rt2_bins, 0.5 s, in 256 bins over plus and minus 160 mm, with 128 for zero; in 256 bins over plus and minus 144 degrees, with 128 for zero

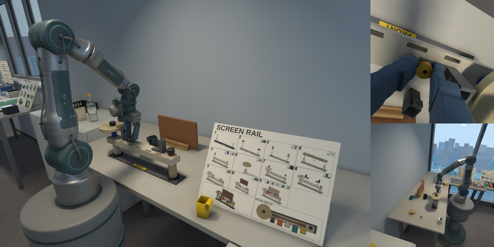R 334 164 140, -6 18 -98, -32 93 19, 24. Base. Camera -81 -910 588, 55 77 -34, 80 -60 -7

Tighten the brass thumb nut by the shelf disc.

0 138 126 128 128 128 76 214 128 128 128
